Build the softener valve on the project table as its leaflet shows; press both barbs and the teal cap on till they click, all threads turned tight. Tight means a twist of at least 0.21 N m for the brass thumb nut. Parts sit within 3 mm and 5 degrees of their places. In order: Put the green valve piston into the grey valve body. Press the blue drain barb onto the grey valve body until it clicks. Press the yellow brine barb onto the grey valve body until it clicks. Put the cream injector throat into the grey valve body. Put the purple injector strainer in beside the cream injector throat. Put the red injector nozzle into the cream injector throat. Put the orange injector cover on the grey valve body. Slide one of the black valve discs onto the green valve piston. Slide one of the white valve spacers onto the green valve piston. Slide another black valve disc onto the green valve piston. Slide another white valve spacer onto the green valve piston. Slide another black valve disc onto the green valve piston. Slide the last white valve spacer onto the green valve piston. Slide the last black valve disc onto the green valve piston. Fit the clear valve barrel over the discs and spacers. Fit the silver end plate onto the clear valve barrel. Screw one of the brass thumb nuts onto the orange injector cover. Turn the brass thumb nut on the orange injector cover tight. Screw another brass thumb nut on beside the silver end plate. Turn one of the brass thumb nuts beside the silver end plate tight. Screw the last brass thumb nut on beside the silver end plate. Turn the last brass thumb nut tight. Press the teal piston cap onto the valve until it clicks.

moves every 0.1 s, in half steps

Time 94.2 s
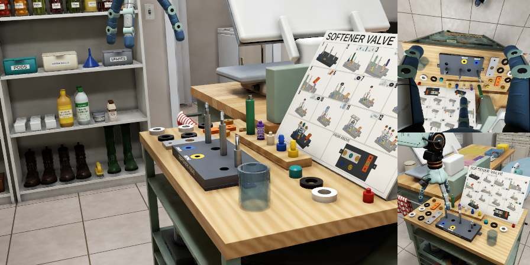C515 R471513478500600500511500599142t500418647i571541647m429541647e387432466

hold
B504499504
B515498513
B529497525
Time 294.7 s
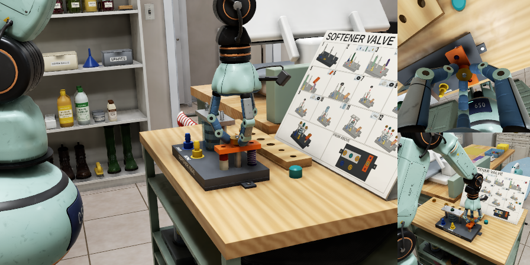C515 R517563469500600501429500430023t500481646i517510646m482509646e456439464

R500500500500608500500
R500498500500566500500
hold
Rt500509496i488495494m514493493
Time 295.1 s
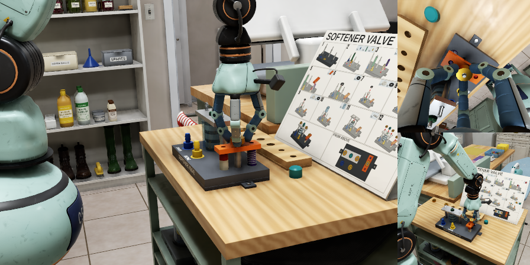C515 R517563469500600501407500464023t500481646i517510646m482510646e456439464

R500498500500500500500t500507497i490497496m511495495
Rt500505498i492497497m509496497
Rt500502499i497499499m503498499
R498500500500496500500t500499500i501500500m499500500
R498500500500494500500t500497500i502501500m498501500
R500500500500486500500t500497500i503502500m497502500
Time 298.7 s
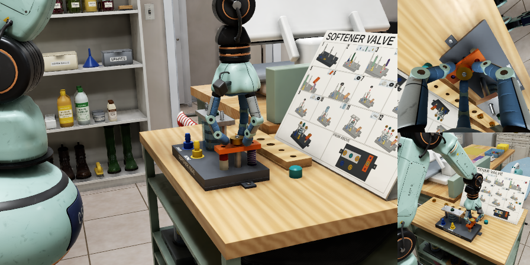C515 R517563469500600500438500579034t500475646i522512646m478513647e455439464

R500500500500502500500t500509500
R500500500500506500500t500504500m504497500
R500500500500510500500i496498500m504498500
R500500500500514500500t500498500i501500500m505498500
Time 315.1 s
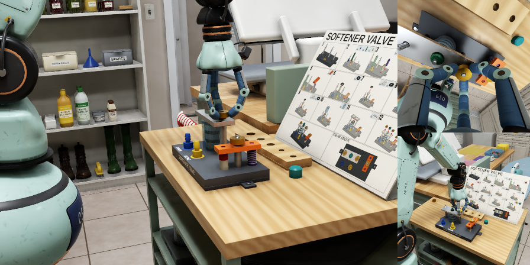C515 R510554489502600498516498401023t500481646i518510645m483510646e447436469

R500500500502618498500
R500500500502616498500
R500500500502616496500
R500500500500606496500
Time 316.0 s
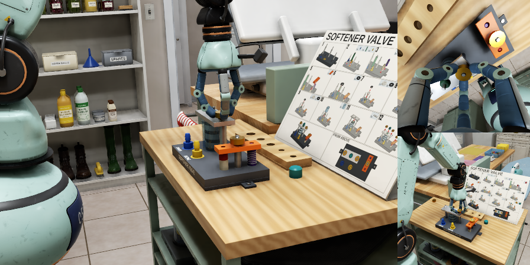C515 R510554489502600498421500439023t500481646i518509645m483510646e447436469

R500498500502498502500t500503499i496498499m503497499
R502498500504498502500t500499500i501500500m499500500
R502498500504496502500t500497500i503501500m497502500
R500498500502486502500
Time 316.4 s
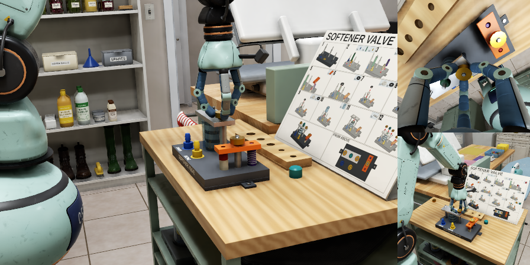C515 R510554489500600500422500437027t500479646i519511646m481511646e447436469

R500500500500446500500
R500502500500406500500
R500500500500388500500t500498500i500501500m499501500
R500500500500388500500i501502501m498501501
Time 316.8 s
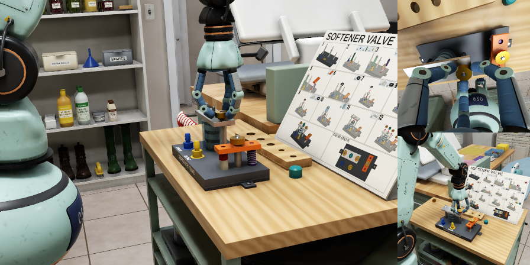C515 R510554489500600500460500408030t500477646i521511646m480512646e447436469

R500500500500384500500t500498501
R500500500500384500500
R500500500500384500500m499500500
R500500500500386500500t500499500
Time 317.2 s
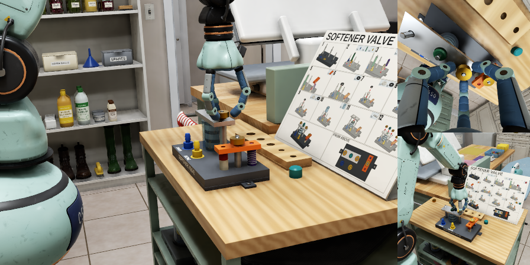C515 R510554489500600500554500416034t500475647i521512646m478513647e447436469

R500500500500384500500
R500500500500386500500
R500500500498384500500i501500500
R500500500498384500500
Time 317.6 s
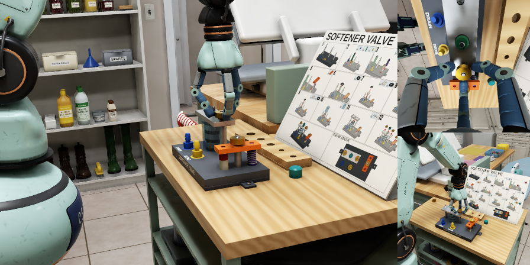C515 R510554489501600500599499486035t500474647i522512646m478513647e447436469

R500500500500384502500
R500500500500384502500
R500500500500386500500
R500500500500384500500
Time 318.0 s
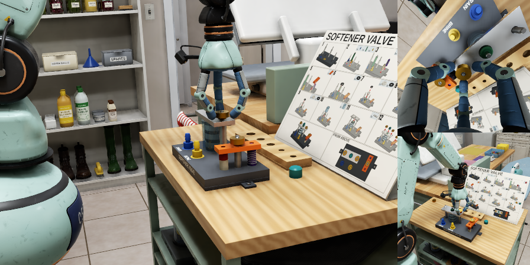C515 R510554489500600500574500567035t500474647i522512647m478513647e447436469

R500500500500386500500
R500500500500386500500
R500500500500386500500
R500500500500384500500
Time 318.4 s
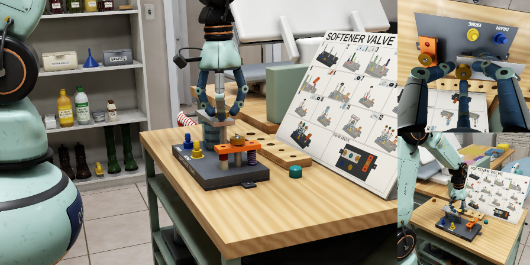C515 R510554489500600500498500600035t500474647i522512647m478513647e447436469

R500500500498382500500
R500500500498386500500
R500500500500386500500
R500500500500384500500
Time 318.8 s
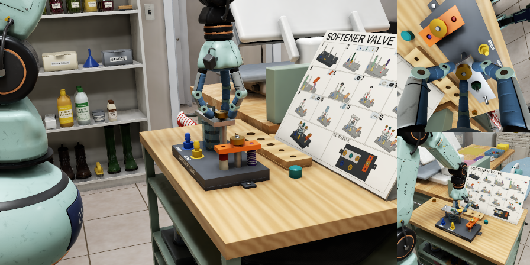C515 R510554489500600500422500562035t500474647i522512647m478513647e447436469

R500500500500386500500
R500500500500392500500
R500500500500432500500
hold
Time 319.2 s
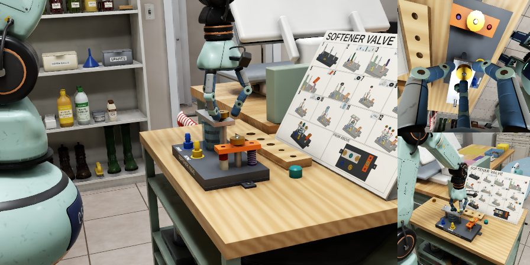C515 R510554489500600500400500498035t500474647i522512647m478513647e447436469

hold
R500500500500500500500
hold
Rt500505500i496498500m505498500
R500500500500502500500
R500500500500506500500t500505500i496498500m505497500
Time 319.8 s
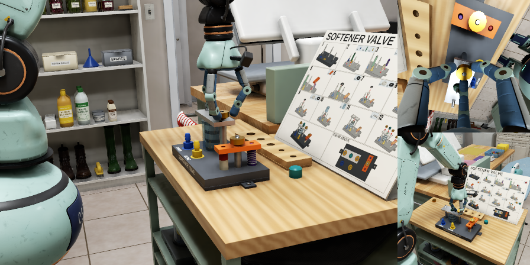C515 R510554489500600500400500495029t500478647i520511647m481511647e447436469

R500500500500514500500t500505500i495498500m505497500
R500500500500530500500t500502499i496498498m503498498
R500500500500564500500t500505497i492496496m507495496
R500502500500596500500t500508496i488494494m511493494
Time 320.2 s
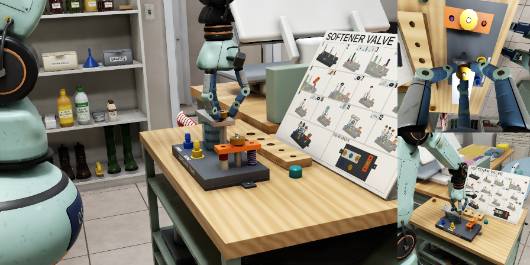C515 R510554489500600500401500512026t500479647i519510647m483511647e447436469

R500500500500612500500t500509496i487494494m512492494
R500500500500616500500t500510496i486494493m513492493
R500500500500612500500t500511495i484493492m514491492
R500498500500616500500m515491492
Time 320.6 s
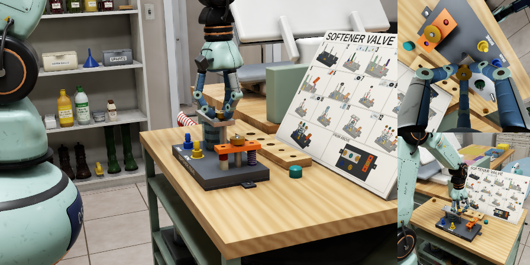C515 R510554489500600500442500582023t500481646i518509646m484510646e447436469

R500498500500614500500
R500500500500612500500
R500500500500614500500
R500498500500614500500
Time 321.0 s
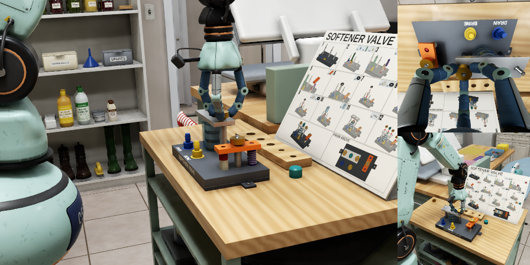C515 R510554489500600500534500594023t500481646i518509646m484510646e447436469

R500498500500616500500
R500500500500616498500
R500500500500614498500
R500498500502616500500i484494492m514490492
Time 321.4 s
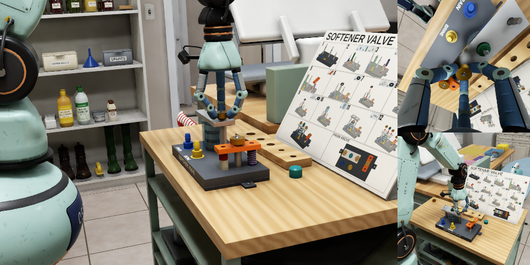C515 R510554489501600500593500536023t500481646i518509646m484510646e447436469

R500498500502616500500
R500500500500614500500
R500500500500614500500
R500498500500614500500
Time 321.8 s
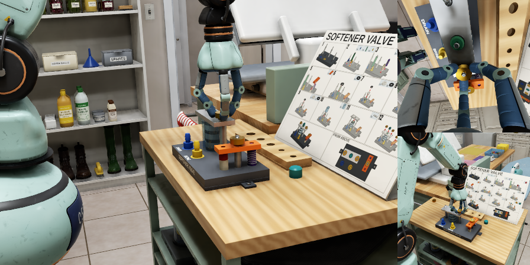C515 R510554489500600500587500451023t500481646i518509646m483510646e447436469

R500498500500612500500
R500500500500614500500
R500500500500616498500
R500498500500616498500
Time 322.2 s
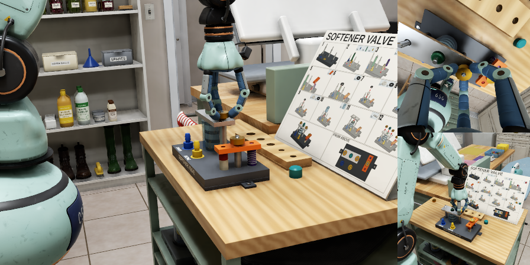C515 R510555489500600500520500402023t500481646i518509646m483510646e447436469

R500498500500612500500
R500500500500616500500
R500500500500616500500
R500498500500608500500
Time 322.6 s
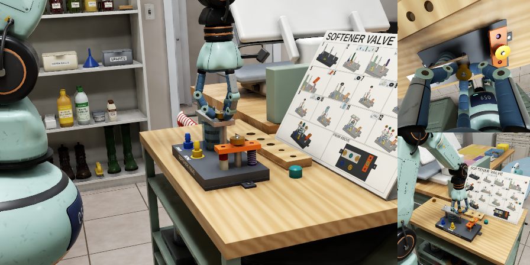C515 R510555489500600500438500421023t500481646i518510646m483510646e447436469

R500498500500566500500
hold
Rt500509496i486496494m513492493
Rt500507497i489497496m510493495
hold
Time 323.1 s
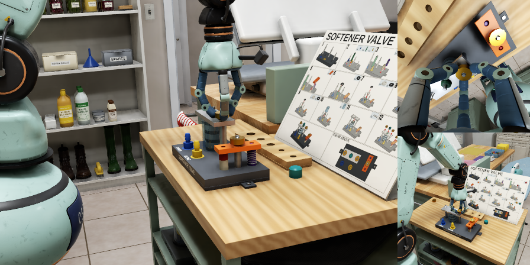C515 R510554489500600500419500442024t500481646i518510646m483510646e447436469

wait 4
Rt500503499i494498498m506496498
R500498500500498500500t500499500i499500500m501500500
R500498500500496500500t500498500i502501500m498501500
R500498500500486500500t500496500i503502500m497502500
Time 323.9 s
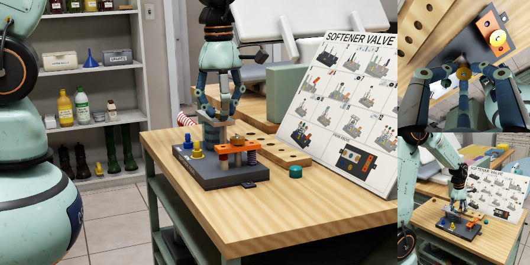C515 R510554489500600500420500440028t500478646i519511647m481511647e447436469

R500500500500448500500
R500500500500406500500t500498500m497502500
R500500500500388500500t500499500i501501500
R500500500500388500500t500499500
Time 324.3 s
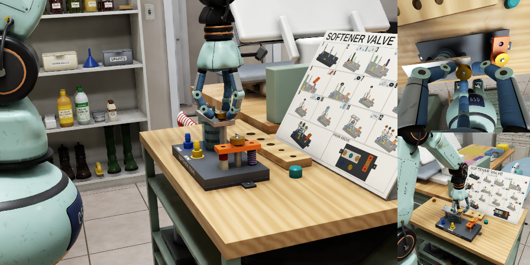C515 R510554489500600500476500403033t500476646i521513647m478513647e447436469

R500500500500384500500i501500500
R500500500500384500500i501500500
R500500500500386500500
R500500500500384500500
